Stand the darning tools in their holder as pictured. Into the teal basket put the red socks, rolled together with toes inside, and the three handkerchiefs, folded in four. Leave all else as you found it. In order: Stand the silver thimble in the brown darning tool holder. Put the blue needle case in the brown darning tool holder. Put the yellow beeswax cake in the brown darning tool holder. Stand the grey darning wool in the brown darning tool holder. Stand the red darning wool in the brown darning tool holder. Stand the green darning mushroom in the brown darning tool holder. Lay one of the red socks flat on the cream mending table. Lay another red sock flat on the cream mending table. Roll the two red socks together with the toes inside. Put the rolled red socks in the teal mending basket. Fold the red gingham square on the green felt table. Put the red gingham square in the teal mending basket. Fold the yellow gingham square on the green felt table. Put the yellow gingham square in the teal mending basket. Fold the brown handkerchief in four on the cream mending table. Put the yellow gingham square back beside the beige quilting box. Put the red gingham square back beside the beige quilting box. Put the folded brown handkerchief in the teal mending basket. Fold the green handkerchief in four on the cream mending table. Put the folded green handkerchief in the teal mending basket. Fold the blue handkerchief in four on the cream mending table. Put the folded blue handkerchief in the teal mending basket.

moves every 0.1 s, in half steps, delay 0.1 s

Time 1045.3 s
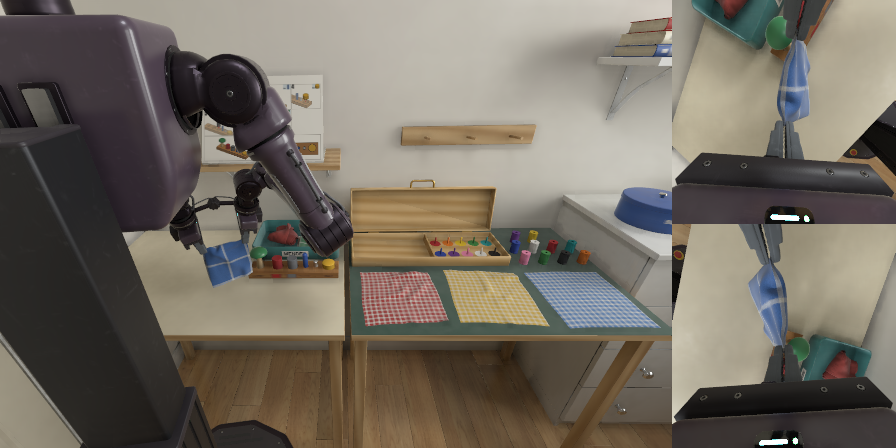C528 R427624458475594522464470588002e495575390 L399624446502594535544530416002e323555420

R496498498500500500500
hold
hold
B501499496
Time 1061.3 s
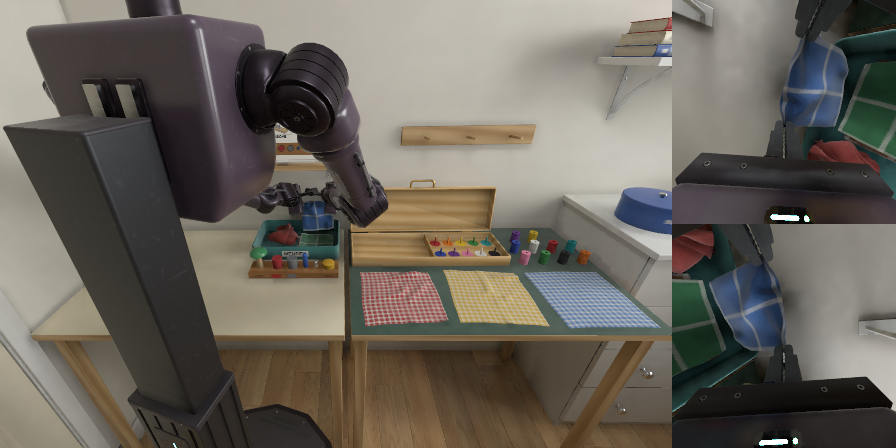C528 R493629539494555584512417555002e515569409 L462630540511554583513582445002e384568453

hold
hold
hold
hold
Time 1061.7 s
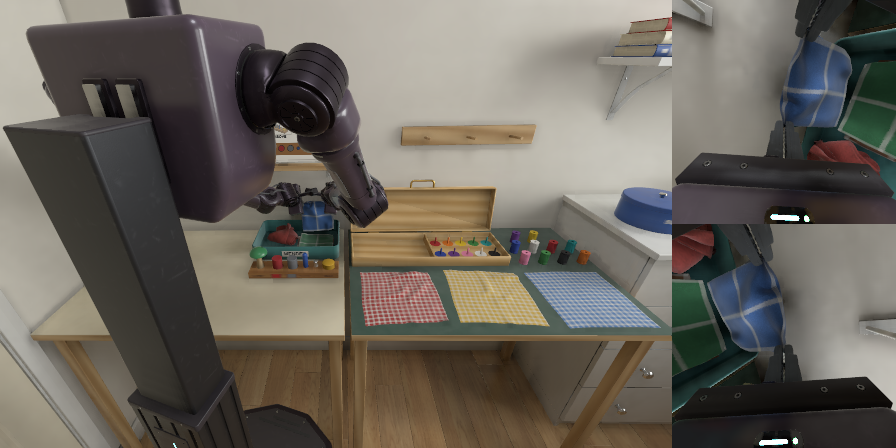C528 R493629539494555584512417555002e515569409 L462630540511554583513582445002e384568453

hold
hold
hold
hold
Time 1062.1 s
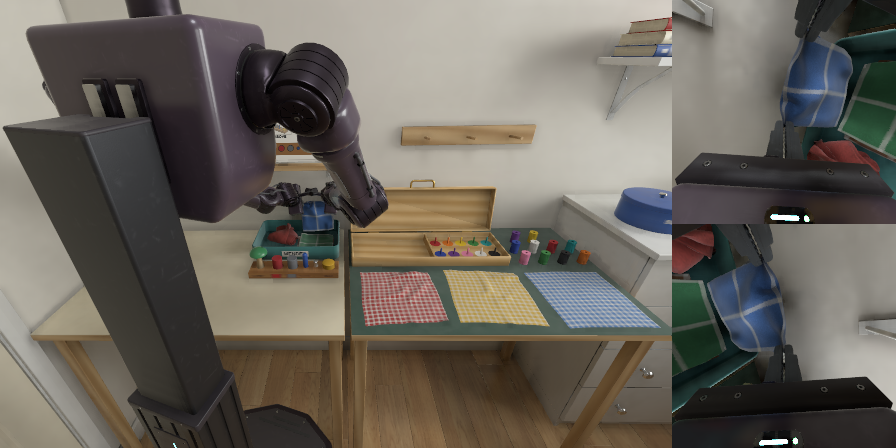C528 R493629539494555584512417555002e515569409 L462630540511554583513582445002e384568453

hold
hold
hold
hold
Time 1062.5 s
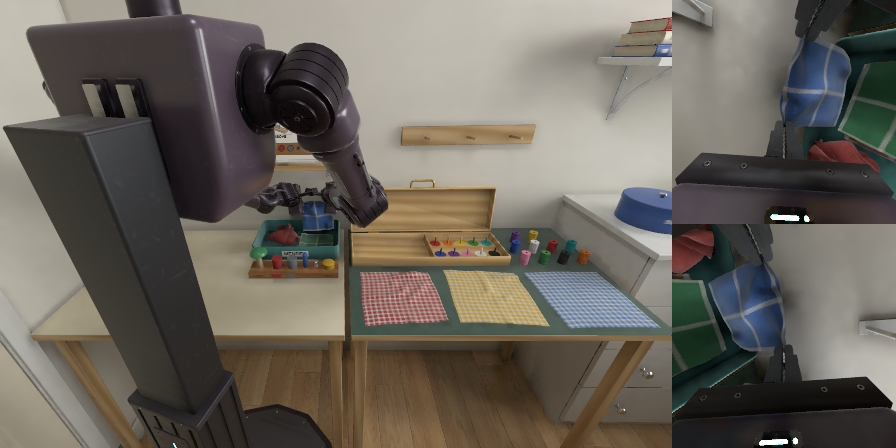C528 R493629539494555584512417555002e515569409 L462630540511554583513582445002e384568453

hold
hold
R500506496496500500500 L498504497497500499500
R500514493493498500500 L499514494493502500500
R498516489491498501500 L498520489488502500500
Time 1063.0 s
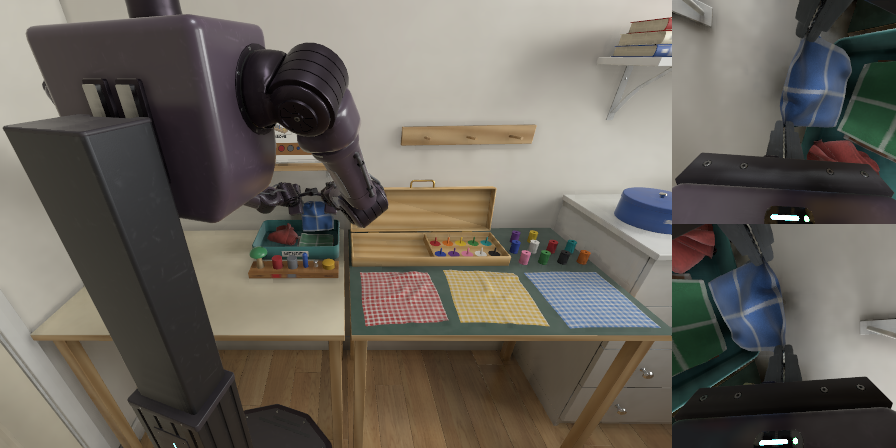C528 R493630539494556583512418556002e515569409 L462630540511555583514582444002e384568453

R498518485487498501500 L498518485488502500500
R498518478487498501500 L500518477487502501500
R500520468487498501500 L498518469486502499500
R500522461486498499500 L498520462486504499500
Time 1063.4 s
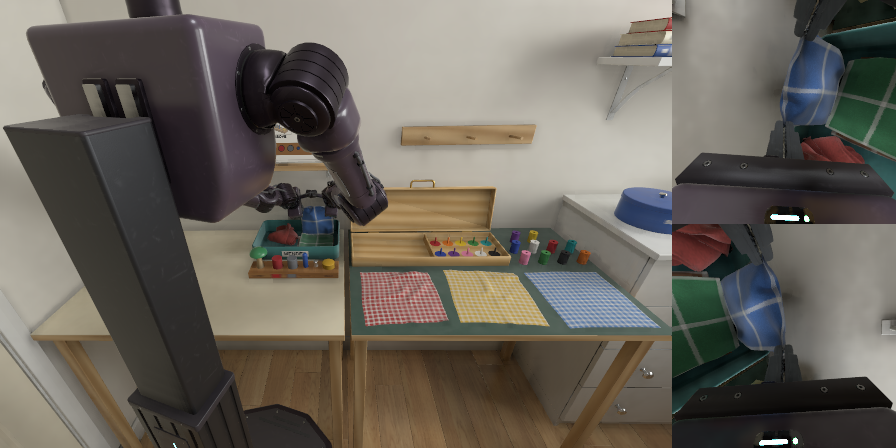C528 R493634537492563577512423563002e515569410 L462635537512563577512576436002e383569451

R500522456484498500500 L498522457486504499500
R499524454484498500500 L500526456484502500500
R498526457484498500500 L499526459484502500500
R500518472488498500500 L500516472489502502500
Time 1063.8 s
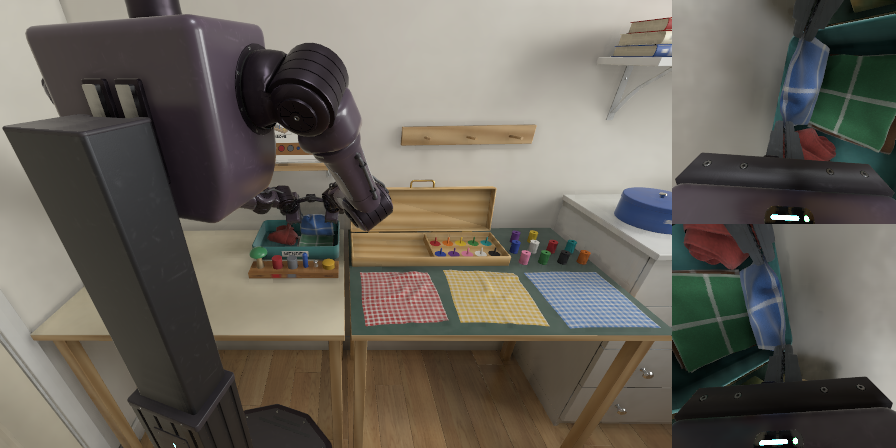C528 R493639528491571570511431572002e518570406 L462640528514571569511568428002e380571447

L498504489
hold
hold
hold
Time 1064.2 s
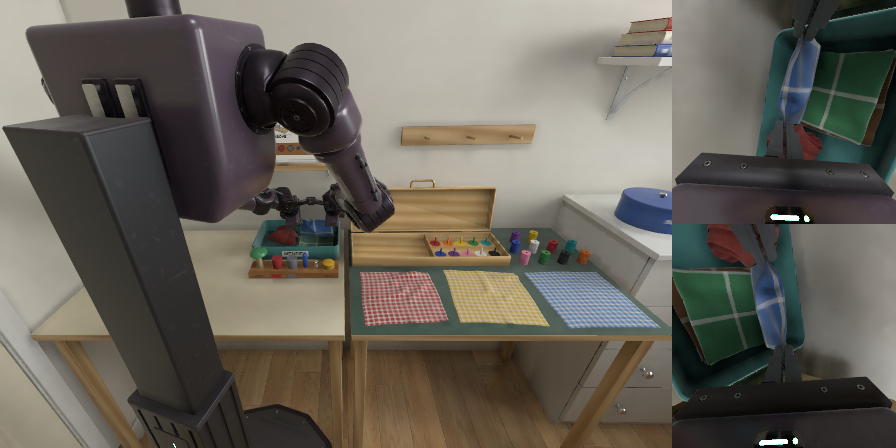C528 R493642524491575566510435575002e518570405 L462643525514574566510565424002e380572446

hold
R499512479493500500500 L499512479493502500500
R500526461486498499500 L500526461486502499500
R499532454482498501500 L500532456481502500500
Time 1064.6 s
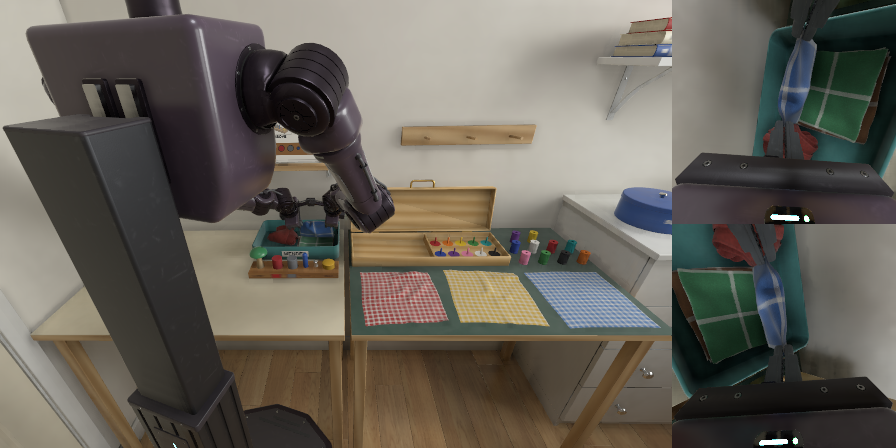C528 R493644522491577563510438578002e518570405 L462645522515577562509562422002e380573445

R498532457482498501500 L499530459481504500500
R498532462481496500500 L497530463482504501500
R499528466481498500500 L498530464482504501500
R500524468484498500500 L500526468484502500500
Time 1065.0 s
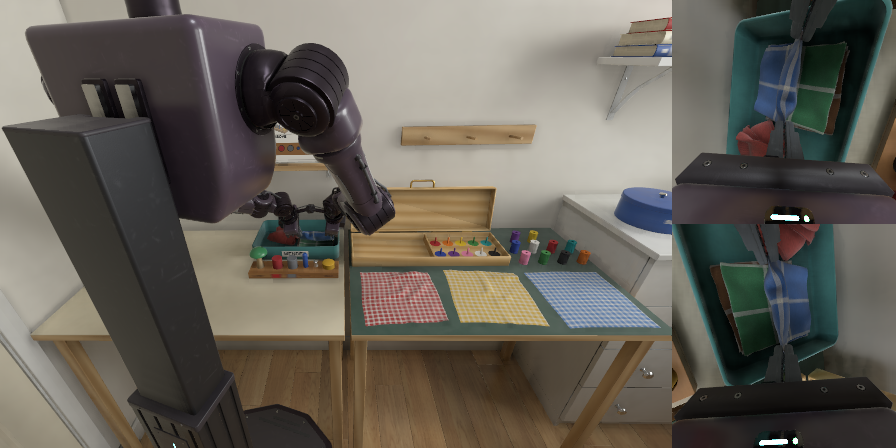C528 R492651513489585552508449586002e518571404 L462652514516585551507550414002e380575441

R498522469487498501500 L499522470486502499500
R500518472488498500500 L499516475488502500500
R498514478488498500500 L498514478491502501500
R500510484 L499510482493502500500
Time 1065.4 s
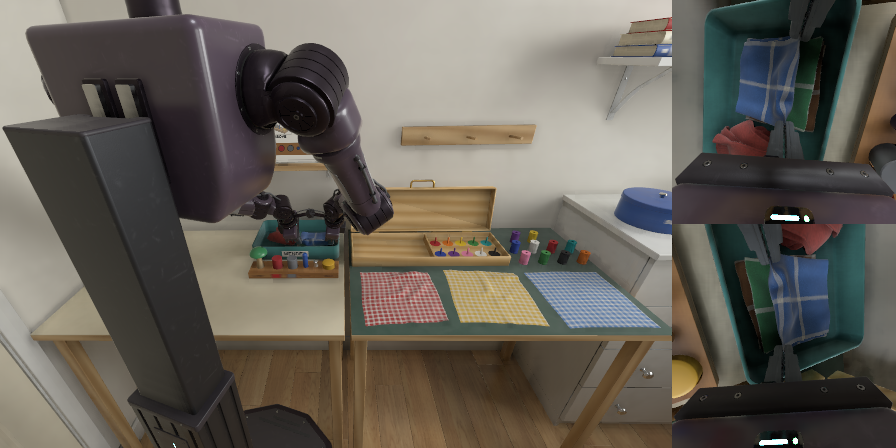C528 R492656507488590543507458590002e517571404 L462657508516589542506542409002e381577438

R498506489496500500500 L498506489
L499502494497500499500
hold
R501498497
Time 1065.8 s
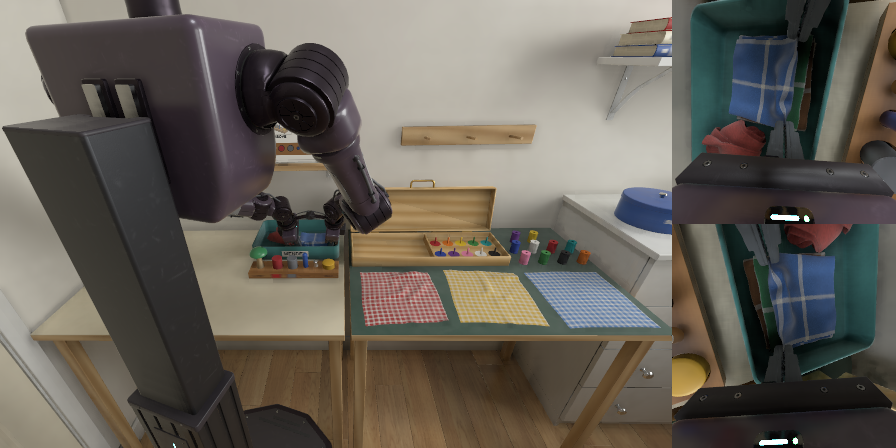C528 R492658506488591540507461592002e517571405 L462658506517591539505538408002e382577437

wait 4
L498498501
hold
hold
hold
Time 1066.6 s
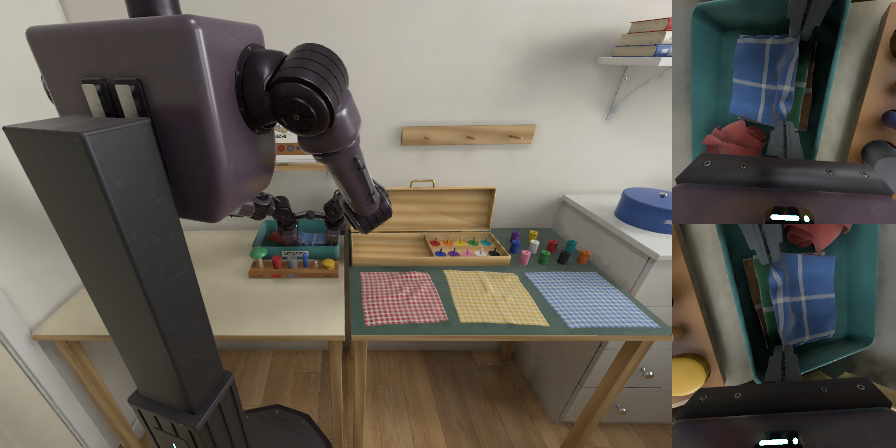C528 R492658506488591540507461592002e517571405 L462658507517591539505538408002e382577437

R499498498496500500514 L501498497496500500514
R498500497491498501500 L501500497493502500500
R499500498488498500500 L499502498488504500500
R500500496484498500500 L497502495484502500500
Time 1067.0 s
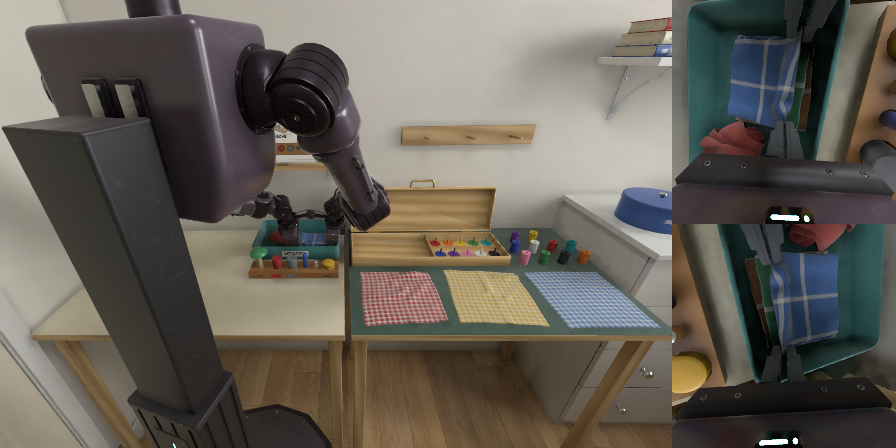C528 R492658506488593535506465593015e516570407 L462658506517592535504535406002e383577437

R499500491481498500500 L499500491482502501500
R498498489481498500500 L498500489482504501500
R499498487484498500500 L500498488484504500500
R497496488487498501500 L497496488487502501500
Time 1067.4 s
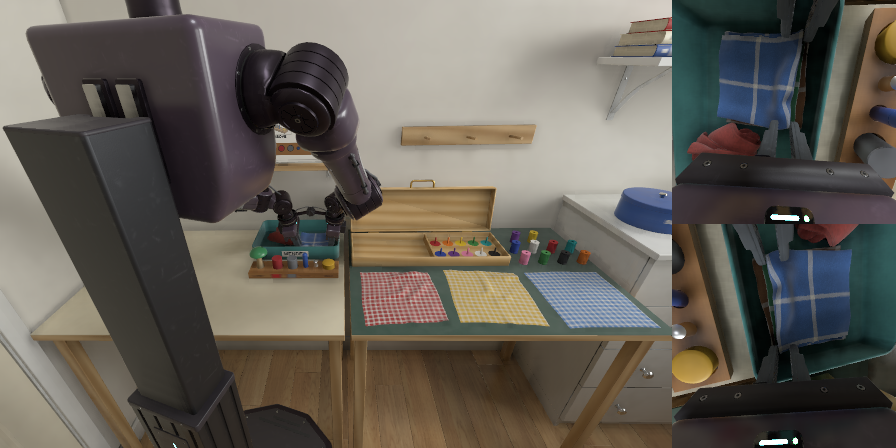C528 R492658504487597523505478597016e513567414 L462659505517596522502522403016e387577437

R498490489 L498490489493500500500
R500484493 L499486494
R501478497509500499500 L499478498509500499500
R500470504521502499500 L499472505519498500500
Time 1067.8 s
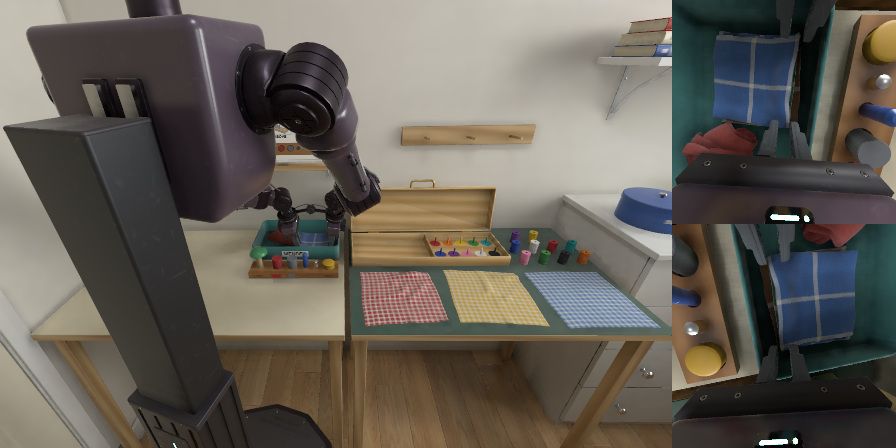C528 R492656503487597519504481598016e512566416 L462657504518597518502518402016e389577437

R501470509528504500500 L499470510528494500500
R499470514532504500500 L500468516534494499500
R500470519534504499500 L499470517534494499500
R498472520532504500500 L501472521531494501500
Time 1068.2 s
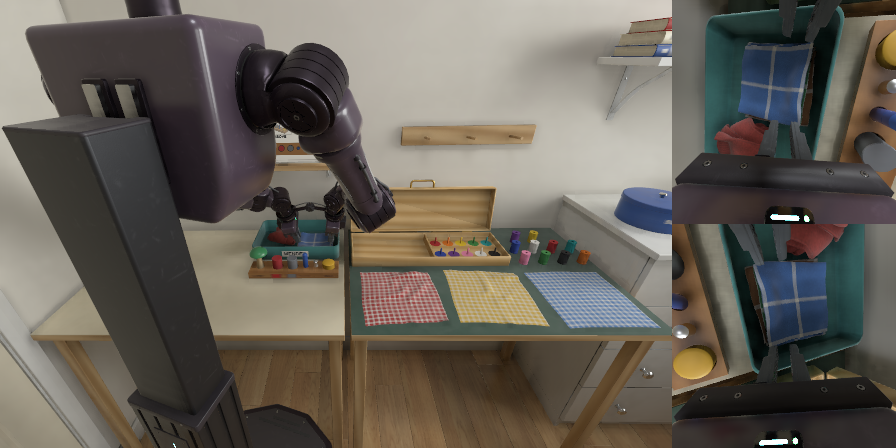C528 R492650506488591540507461592016e519570405 L462650507517590539505539408016e380577437

R498474520526504501500 L501476521525496499500
R500478519521504499500 L499478522521496499500
R500486512513502499500 L498486513513498499500
hold
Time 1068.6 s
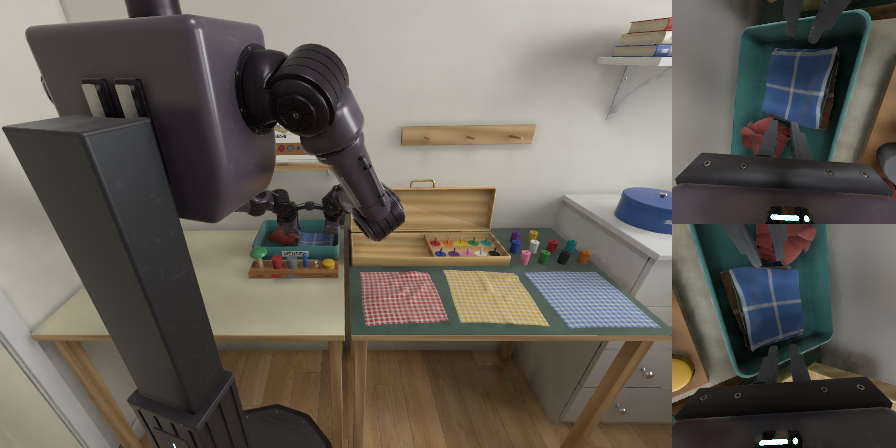C528 R492645510490582556509445583016e522572398 L462645512515582555508555417016e376574441

hold
hold
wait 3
R498500501
hold
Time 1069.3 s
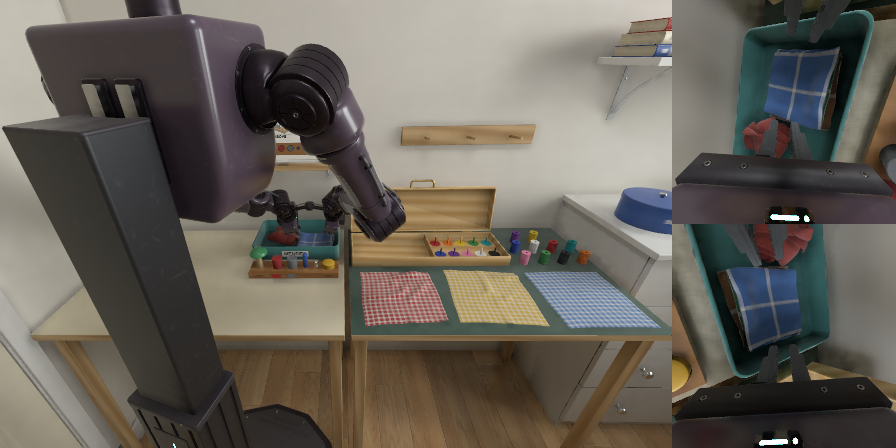C528 R492645511490582556509444583016e523572398 L462645512516581556508555417016e375574442

hold
hold
R494522490489498493484 L502518496489502504484
R492546482478498487500 L503540494479504508500
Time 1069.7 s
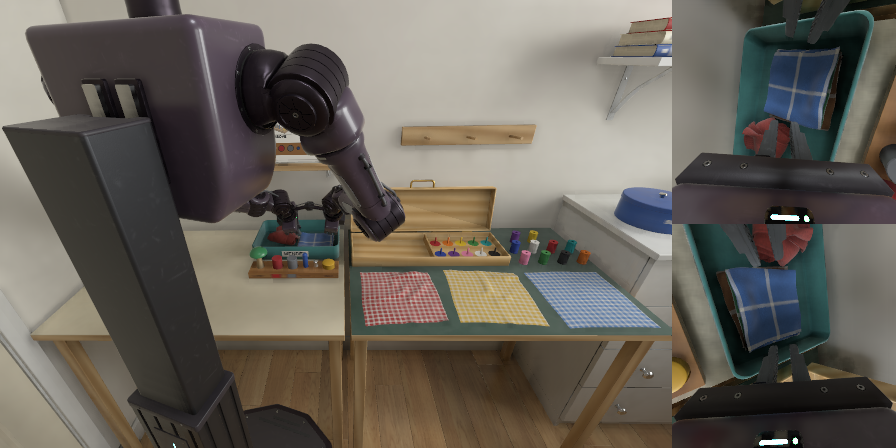C528 R492645511490582556509444583016e523572398 L462645512516581556508555417016e375574442

R493556483475498489500 L503552489475504505500
R498554485476498495500 L499552487476502503500
R498540489481498500500 L499542487482502501500
R499528491489500502500 L498528489491502501500
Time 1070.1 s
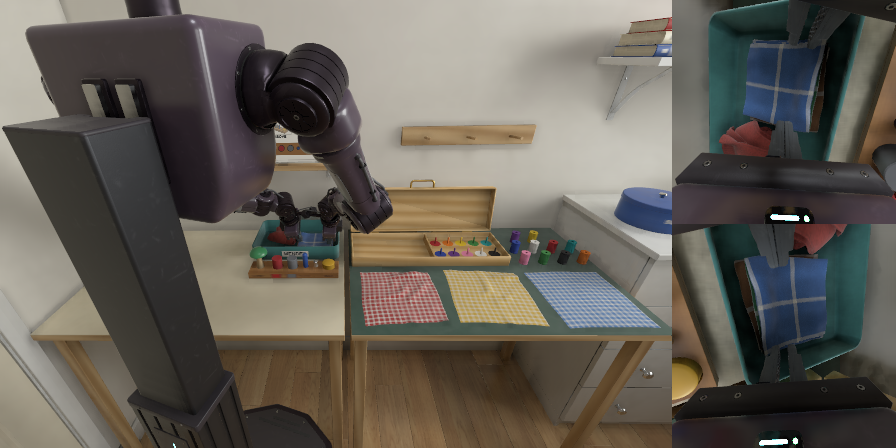C528 R491657508495591541504459591004e516571406 L462656510513590541504540409000e384576440

R499518494496500500500 L499518494496502500500
R500512496 L498512497497500499500
hold
L500500500
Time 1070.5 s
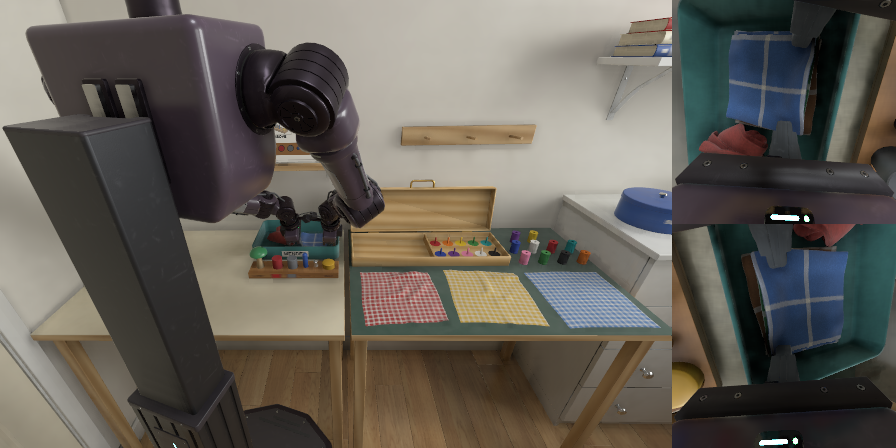C528 R491662507494593537504464593000e513570410 L462661509514592536503536407000e387576440

R499500498
hold
L499498498
hold
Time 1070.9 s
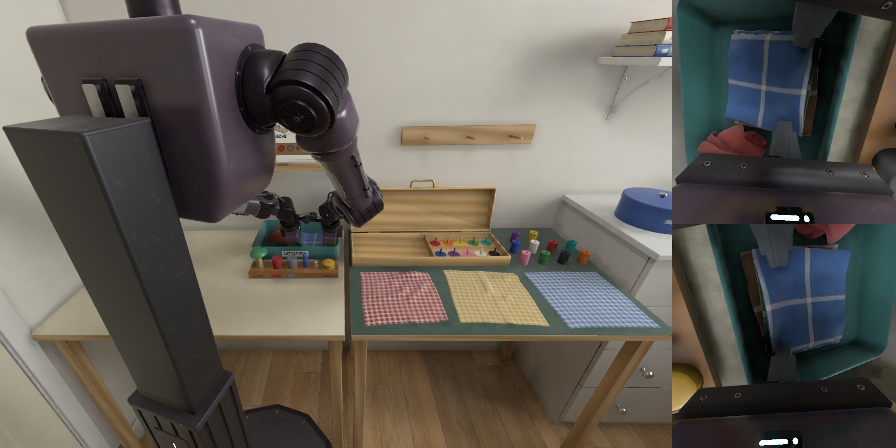C528 R491662507494593537504464593000e513570410 L463662509514592536504536407000e387576440

hold
R500486496 L499488498
R500472496 L499474498503500501500
R500458500506500499500 L499458498507500500500
R499448503512502500500 L498448501512498500500
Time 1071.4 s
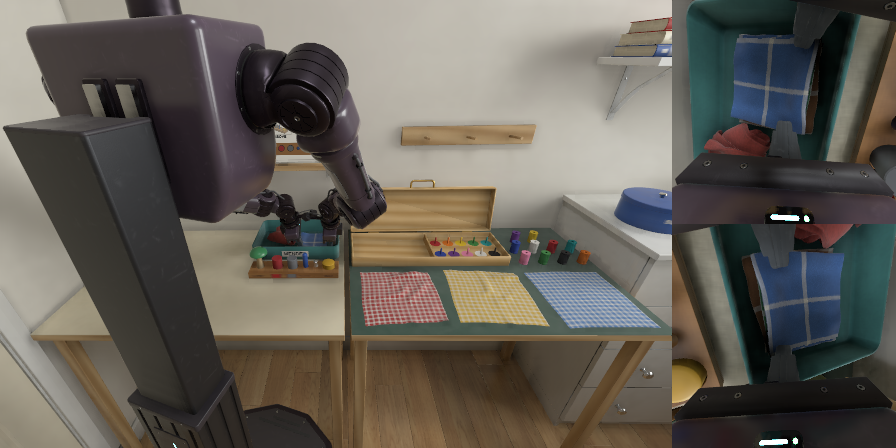C528 R491658507494593537504463593000e514570409 L463658509514592537503537407000e386576440

R500440500514502501500 L498440501513498499500
R501434497516500500500 L498438497516498500500
R504434486515500503500 L497438483516496495500
R506440478513502506500 L495446473512498493500
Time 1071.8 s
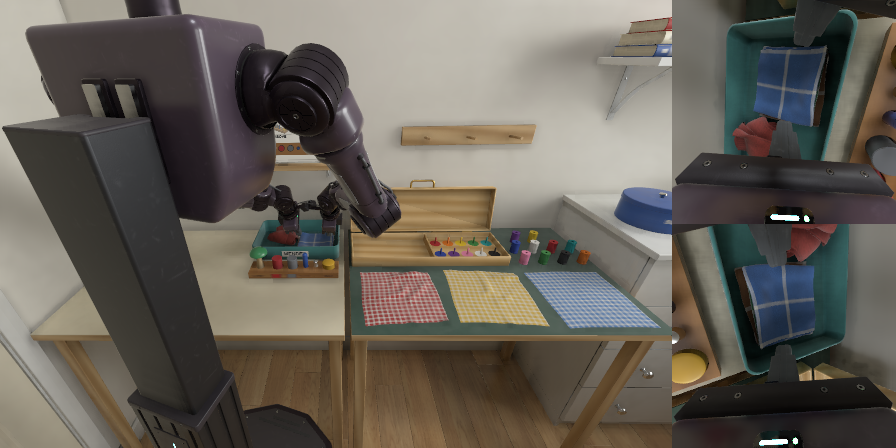C528 R491645507494588547505453588000e521571401 L462645509514587547505547412000e379575440

R504464484508502505500e512504470 L496468477507500496500
R500486493
hold
hold
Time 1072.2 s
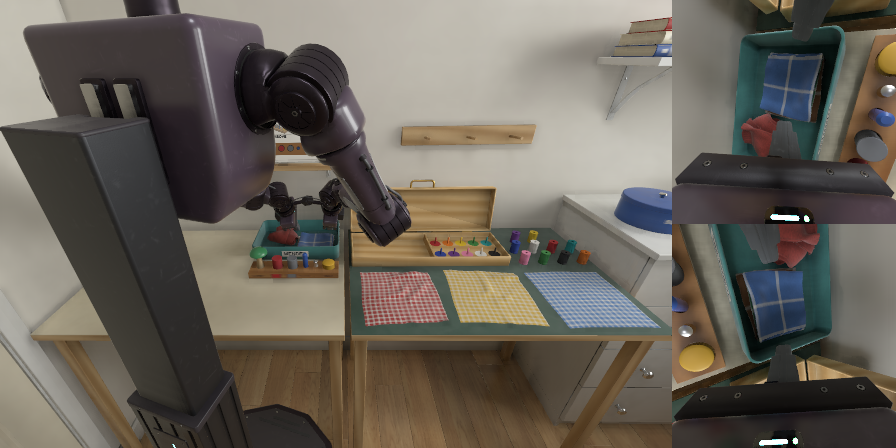C528 R492638504493585551507449586000e525572394 L462639505516585551507550414000e372575440

L499498498
hold
hold
hold
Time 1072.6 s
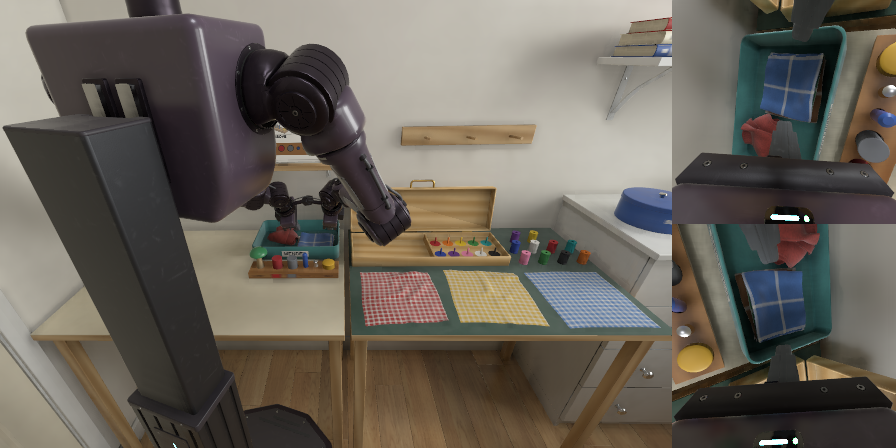C528 R492639505493586551507449586000e525572394 L462639505516585551507550414000e372575440

hold
R499500498
hold
hold
R499480475 L499480475
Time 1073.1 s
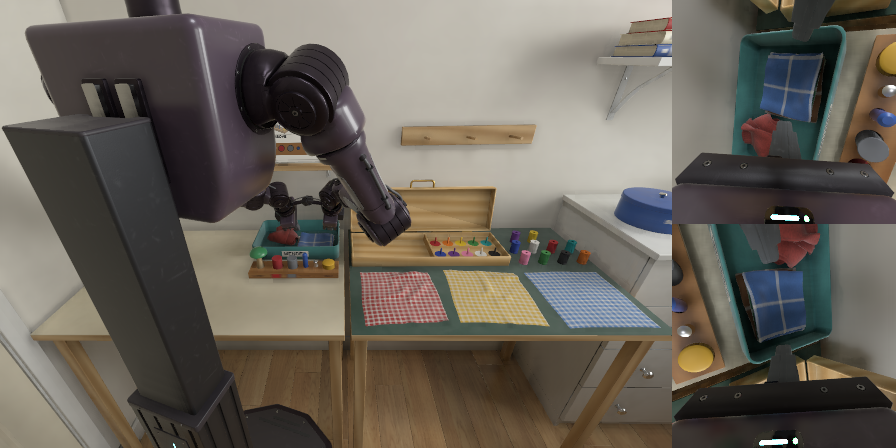C528 R492639504493586551507449586000e525572394 L462639505516585551507550414000e372575440

R499464452 L498464453
R499460440 L498460441
R499464440498500501522 L498464438500500500522
R498468441496498500500 L498470438496500500500
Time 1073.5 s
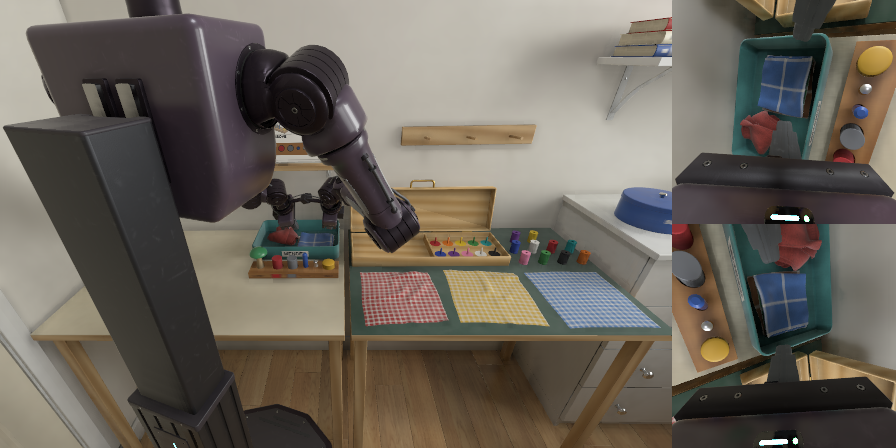C528 R492633496493585551507449586000e529572387 L462633497516585551507550414000e368574438

R498472441496498500540 L498474441495500499540
R498478438496500500540 L497478439496500500540
R498482434493500500540 L498482434494502501540
R497484432493500500540 L499482431494502501540
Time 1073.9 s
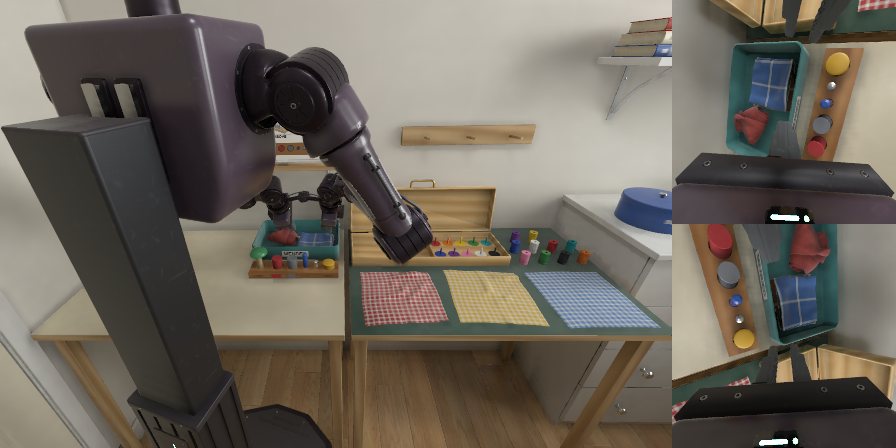C528 R492627483492587549507452587025e532571377 L461628484516586548507548412000e364574437

R497486432494500501540 L497484432496500500540
R497488432496498500534 L498486434496500500540
R498488434496498500540 L498488434496500500540
R498488434496500500528 L497490432496500500540
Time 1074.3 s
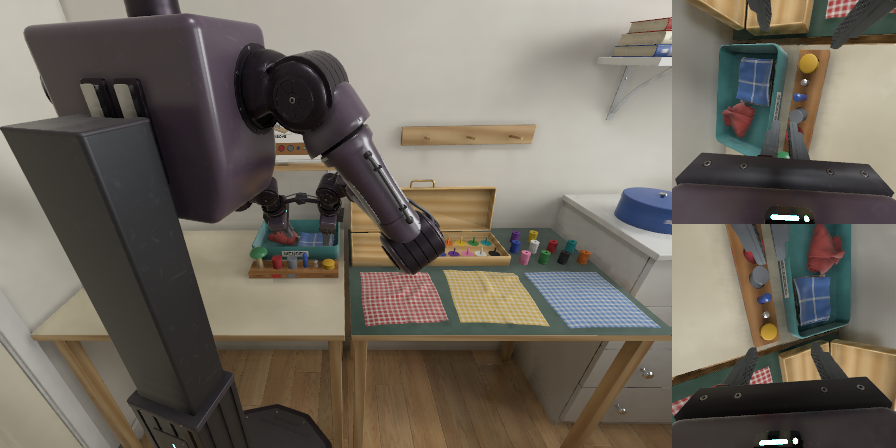C528 R491624468491589545506455589082e535570367 L461624469516588544506544410019e362573437

R498490438 L497490437497502499540
R497496460497500499500 L499494459497502499540
L499498487498500501540
L499500498498500501533
